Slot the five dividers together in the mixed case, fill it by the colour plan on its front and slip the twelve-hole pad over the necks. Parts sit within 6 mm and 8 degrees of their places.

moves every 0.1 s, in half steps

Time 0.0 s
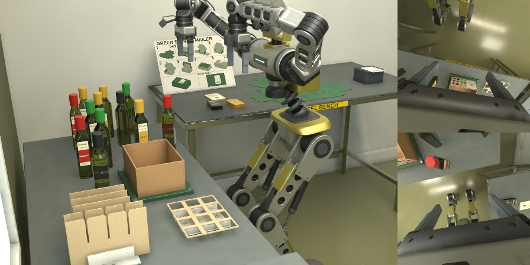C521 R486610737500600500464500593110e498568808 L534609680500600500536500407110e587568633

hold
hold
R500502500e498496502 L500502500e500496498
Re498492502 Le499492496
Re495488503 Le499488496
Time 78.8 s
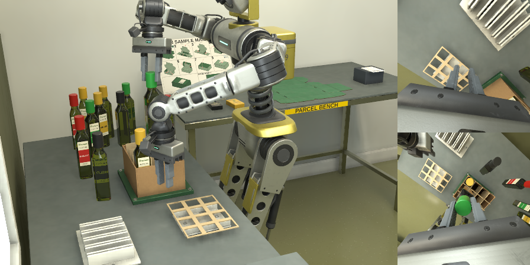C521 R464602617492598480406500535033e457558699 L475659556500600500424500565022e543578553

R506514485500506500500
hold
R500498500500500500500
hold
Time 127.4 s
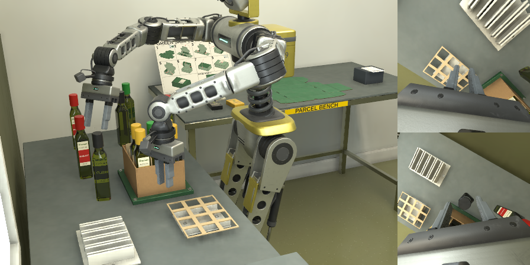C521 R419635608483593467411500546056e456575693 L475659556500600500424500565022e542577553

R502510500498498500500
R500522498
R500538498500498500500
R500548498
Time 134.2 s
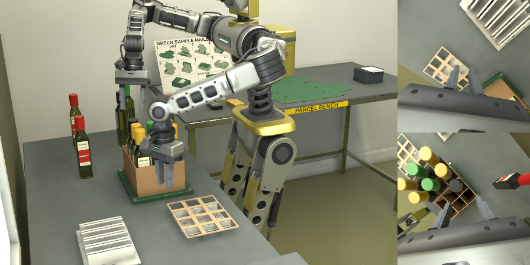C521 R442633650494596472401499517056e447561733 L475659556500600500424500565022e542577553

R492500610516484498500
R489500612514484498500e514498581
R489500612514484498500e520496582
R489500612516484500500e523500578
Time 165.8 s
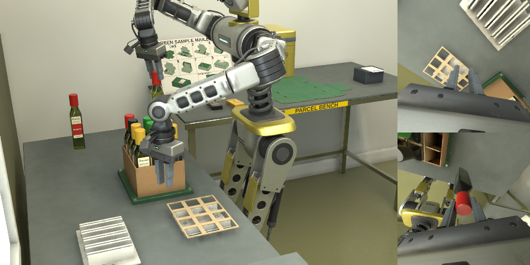C521 R460616687513598516422500563033e454551751 L475658556500600500424500565022e542577553

R477440422500492500500e497474427
R478450416500490502500e498480417
R479458410500488502500e499486411
R479466408498486500500e501492409
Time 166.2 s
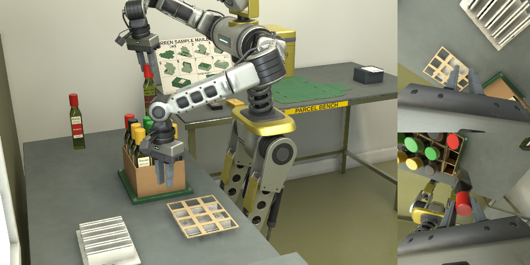C521 R456606669512598518417500556033e453547733 L475658556500600500424500565022e542577553

R480476414498484500500e505500414
R483484425500486502500e507506422
R488494448500490502500e506506444
R493502469500492500500e505506468
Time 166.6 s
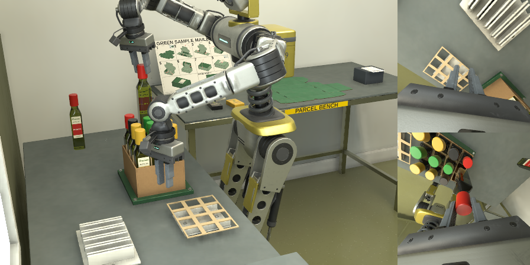C521 R453603655510598519412500548033e455547717 L475659556500600500424500565022e542577553

R496504487
hold
hold
hold
R498510502
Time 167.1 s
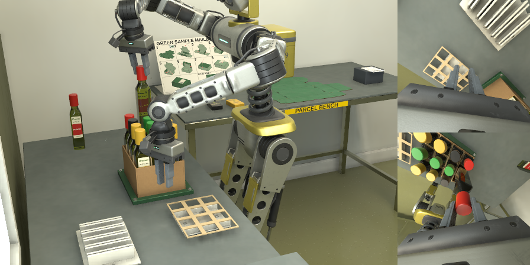C521 R452604654510598519412500547033e455548715 L475659556500600500424500565022e542577553

R496522501498498502500
R498532502
R500536500500500500500
R500540498
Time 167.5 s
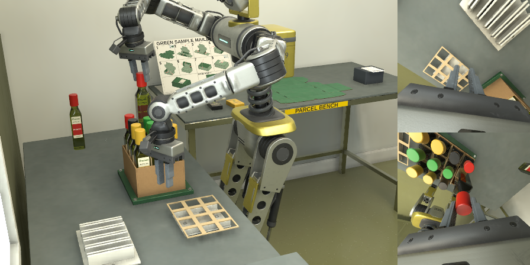C521 R452611654509598518411500546033e453551716 L475659556500600500424500565022e542577553

R500540498
R500540500e495514495
R502544500e495514495
R502552500e493522495
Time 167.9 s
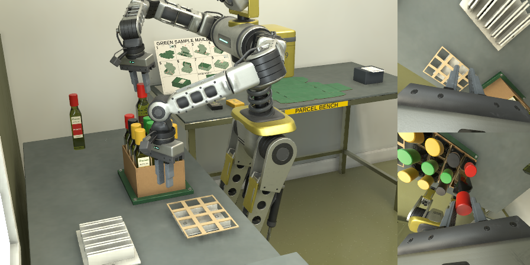C521 R452621654510598518411500547033e452555715 L475659556500600500424500565022e542577553

R502562500e491530493
R502572500e491534491
R500578500e492538489
R500566500e494532489
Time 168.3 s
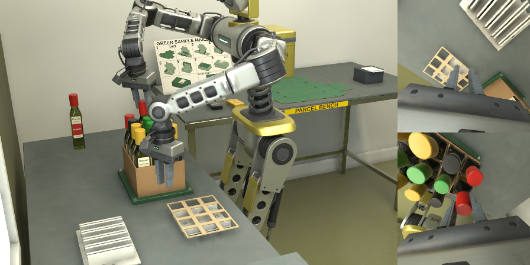C521 R452636654509598518411500546033e450563713 L475659556500600500424500565022e542577553

R500548500
R500530500
R502518500
R500506500
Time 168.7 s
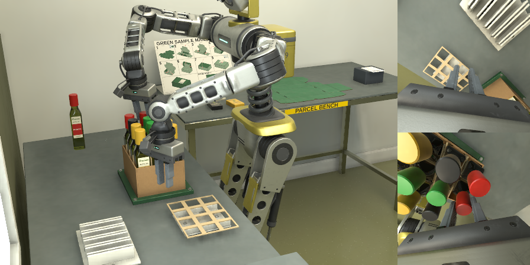C521 R452645654510598518411500546033e449567712 L475659556500600500424500565022e542577553

R500500500
hold
hold
R500502500500500500523
hold
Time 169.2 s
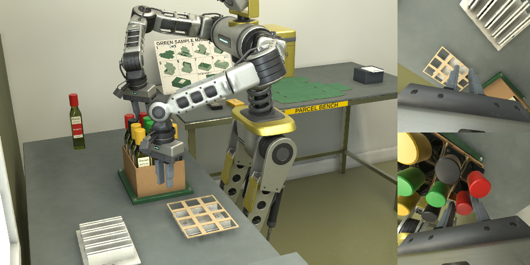C521 R452645654510598518411500547054e449567712 L475659556500600500424500565022e542577553

hold
hold
R502492500
R502480500
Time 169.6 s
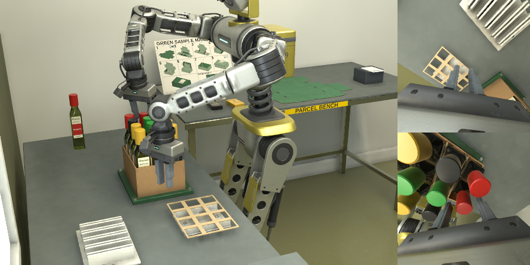C521 R452644654510598518411500546056e449567712 L475659556500600500424500565022e542577553

R500464500
R498448502
R486444510
R466452525498500502500e501470535
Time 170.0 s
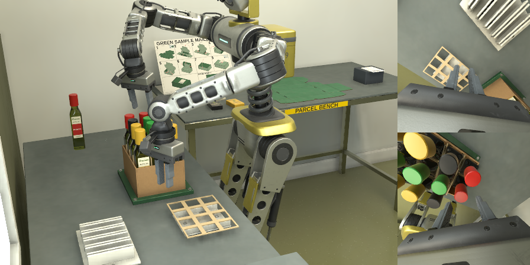C521 R450634655509598518411500546056e449562714 L475659556500600500424500565022e542577553

R443462540496500501500
R427468556493500503500
R418476565493500503500
R415486568493498505500e496498568
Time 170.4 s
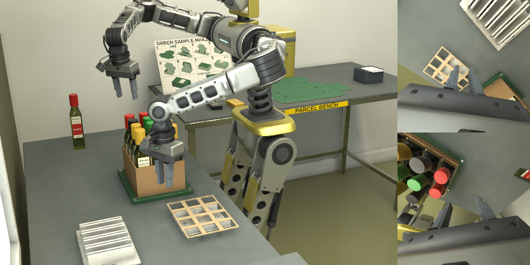C521 R434627667507599513411500546056e448560727 L475658556500600500424500565022e542577553

R415494568491498505500e499502564
R415500570489500506500e500508565
R414506572489500506500e501516563
R414506572489500506500e502516555
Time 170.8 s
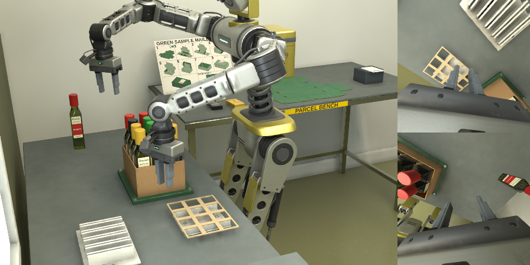C521 R416628683503600505411500546056e448561741 L475658556500600500424500565022e542577553

R417506571489500506500
R419504571489500506500
R418504573489500506500
R418504573487500508500
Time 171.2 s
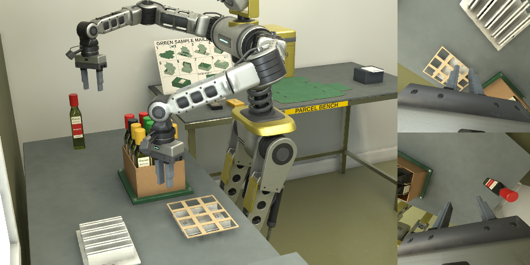C521 R400629696499600497411501546056e449566751 L475659556500600500424500565022e542577553

R416504573487498508500e503518523
R418506575489498506500e501518510
R421510569489500506500e496526499
R428518562487500508500e493530495
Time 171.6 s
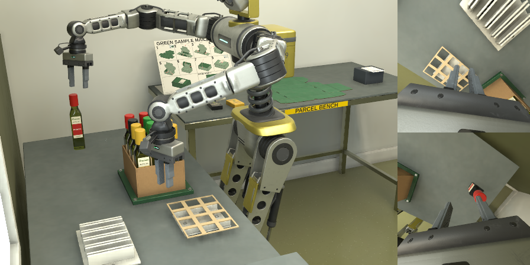C521 R383630712495599488411501545056e449571754 L475659556500600500424500565022e542577553

R444522548489500508500
R465522529493500505500
R482518511495500503500
hold
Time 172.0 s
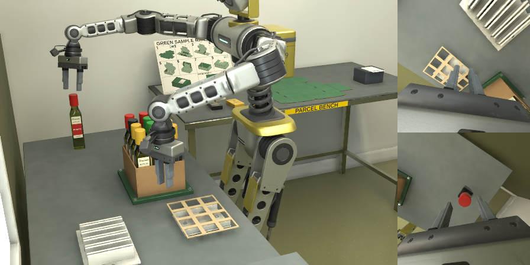C521 R374635720491598481411500545056e448576752 L475659556500600500424500565022e542577553

hold
hold
hold
R500510500
R500522500500498500500
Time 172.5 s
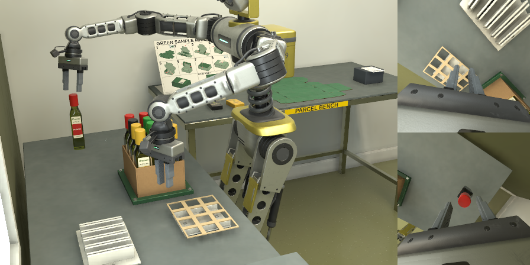C521 R374635720491598481411500545056e448576752 L475659556500600500424500565022e542577553

R500538498
R498548498
R500544500
R500528500
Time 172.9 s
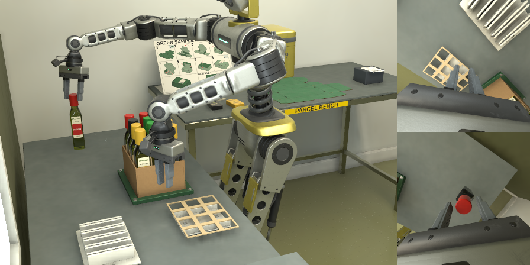C521 R374644719491598481410500544056e447581751 L475659556500600500424500565022e542577553

R500514500
hold
hold
hold
R500498500500500500460
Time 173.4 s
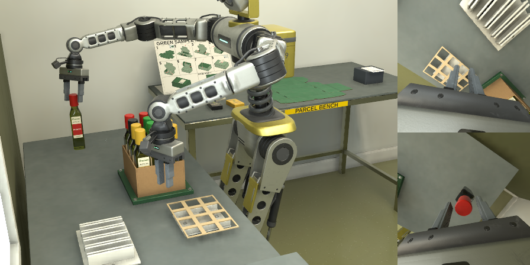C521 R374646719491598481410500544056e447582751 L475659556500600500424500565022e542577553

R500498500500500500460
R500500500500500500460
hold
hold
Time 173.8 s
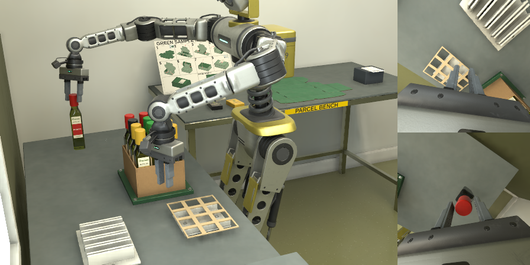C521 R374646719491598481410500544034e447582751 L475659556500600500424500565022e542577553

R500500500500500500460
R500500500500500500490
R500500500500500500490
R500494500500500500490
R500482500
R507470497
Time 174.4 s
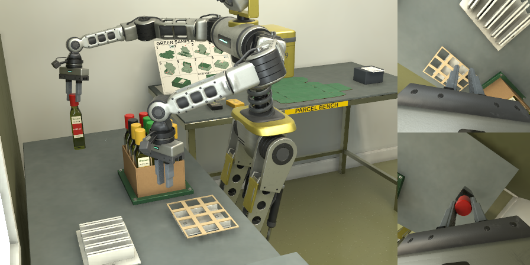C521 R374645719491598481410500544033e447581751 L475659556500600500424500565022e542577553

R518460489e507468521
R537454479
R558450466500498500500
R575448457
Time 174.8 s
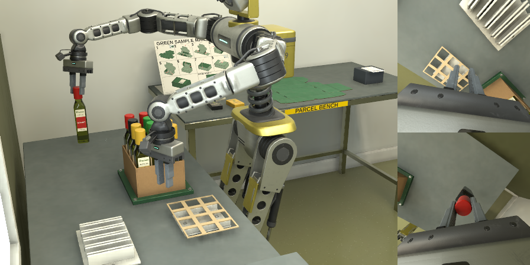C521 R381636715491598482410500544033e450574759 L475659556500600500424500565022e542577553

R582450452
R584452450
R586452450498498500500
R586452450e516468516
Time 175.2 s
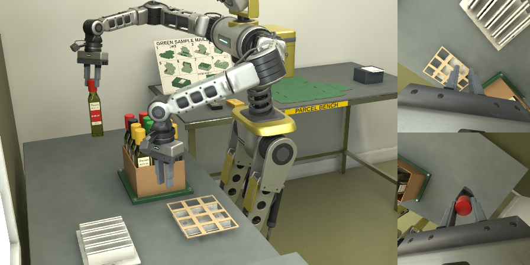C521 R397628706491598482410500543033e455568767 L475659556500600500424500565022e542577553

R587454448500498500500e513466508
R587454448e510472503
R587454448e506476499
R586454450e505470493
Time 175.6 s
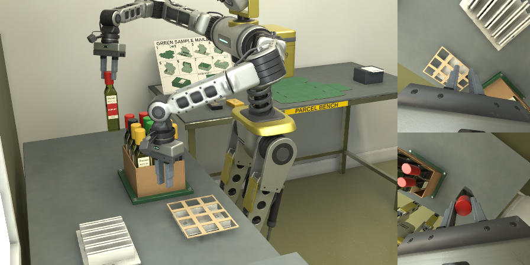C521 R418617694491598481410499543033e457562768 L475659556500600500424500565022e542577553

R586456450500498500500e504468486
R586456450e503466480
R588458450498498498500e502466474
R588458450e500466470
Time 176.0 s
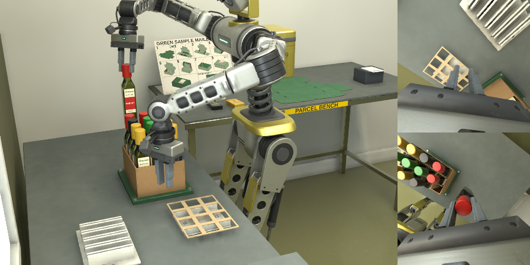C521 R437608683491598481409500542033e458554764 L475659556500600500424500565022e542577553

R588462450500498500500e501462464
R585466444500496500500e499460451
R581474433e497460437
R567486427500496500500e495464424
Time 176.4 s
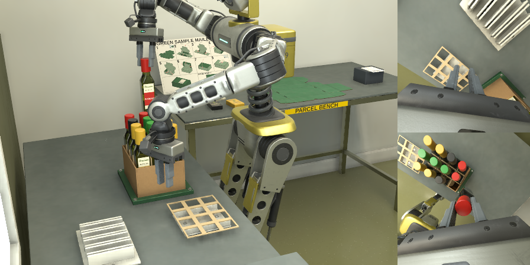C521 R455602671492598481408500540033e457546753 L475658556500600500424500565022e542577553

R552498423e496472420
R534508436498498500500
R518514460498498500500
R507512483
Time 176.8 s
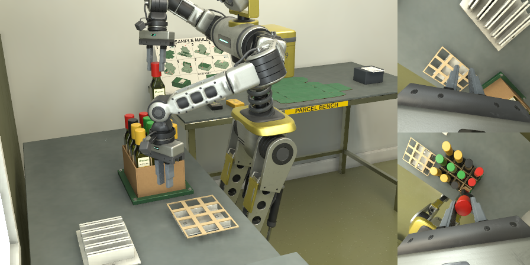C521 R463603657492598481408500538033e456543739 L475659556500600500424500565022e542577553

hold
hold
hold
R500510500
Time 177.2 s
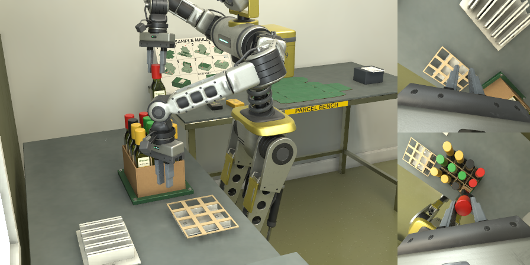C521 R464605657492598480408500538033e456543738 L475659556500600500424500565022e542577553

R500522500500498500500
R500532502
R500536502
R502540500
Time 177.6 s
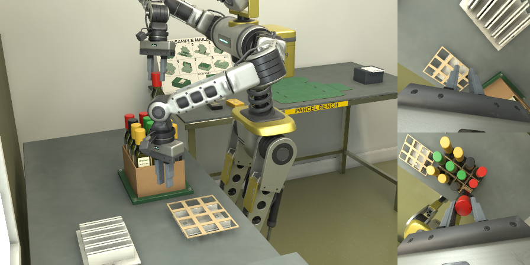C521 R464612657492598480407500537033e454546738 L475659556500600500424500565022e542577553

R502540498e494510489
R500540498e496508489
R500544500
R502552502
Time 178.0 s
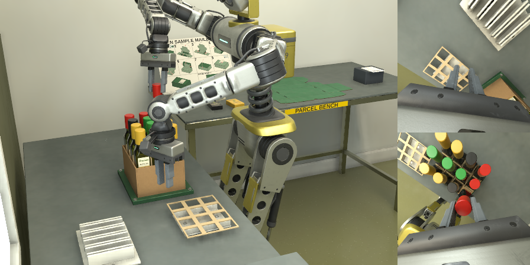C521 R463622656492598480407500537033e452549735 L475659556500600500424500565022e542577553

R500560502
R500572500
R502578500e487530476
R502566500
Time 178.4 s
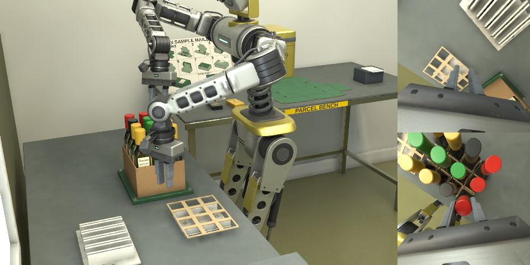C521 R464639656492598480407500537033e449556732 L475659556500600500424500565022e542577553

R502546500
R500530502
R500520502
hold
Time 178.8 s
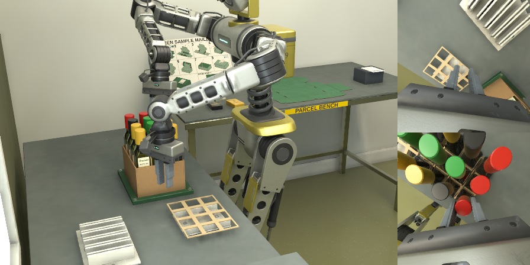C521 R463645656492598480407500537033e448560729 L475659556500600500424500565022e542577553

R502500500
hold
hold
R500502500500500500523
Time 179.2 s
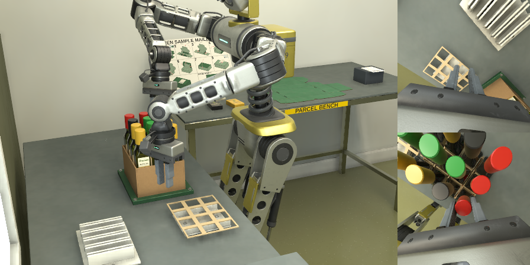C521 R464645656492598480407500537036e448560729 L475659556500600500424500565022e542577553

hold
hold
hold
R500498500
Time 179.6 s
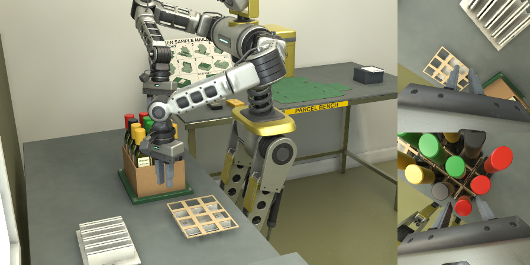C521 R464645656492598480407500537056e448560729 L475659556500600500424500565022e542577553

R500486500
R500470500
R502446502497502495500
R506426503492504489500
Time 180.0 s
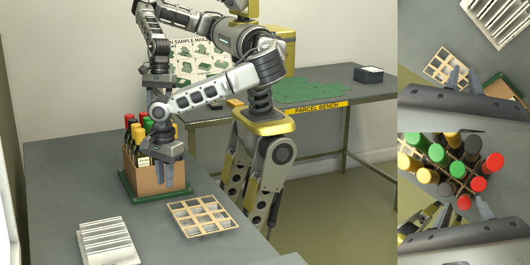C521 R464637657494597478408503538056e449557732 L475659556500600500424500565022e542577553

R511428508481508477500
R518442513469512463500e506520598
R527464524457516449500
R534482531448520440500
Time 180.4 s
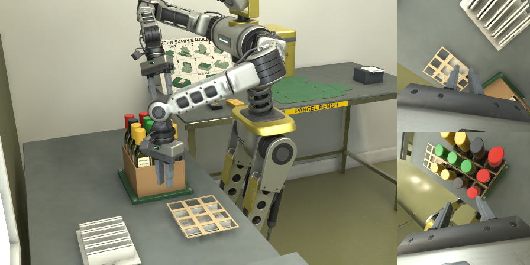C521 R469626660519587454418540541056e450562752 L475659556500600500424500565022e542577553

R540504532445526433500
R545520523446528431500
R549532497451532436500
R551538467460534443500
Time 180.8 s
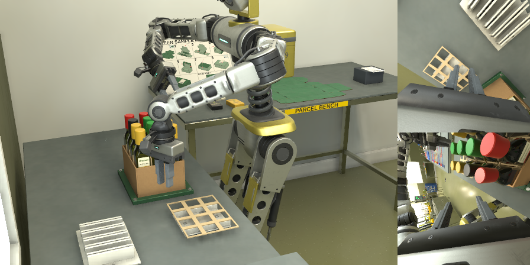C521 R479630663538547420458586530056e459586776 L475658556500600500424500565022e542577553

R553542441473534453500e495576477
R552542423482532461500e473562439
R549540412488528470500
R548542410494526475500
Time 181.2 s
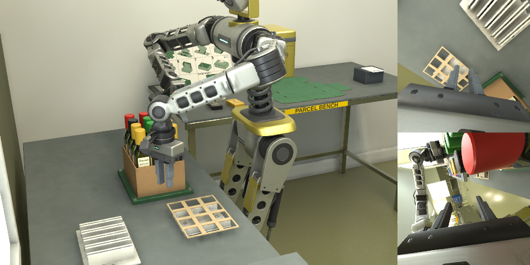C521 R489639646528526408489596524056e455601765 L475659556500600500424500565022e542577553

R544542407497524479500
R542544407501524482500
R538546409503524482500
R536550410502522484500
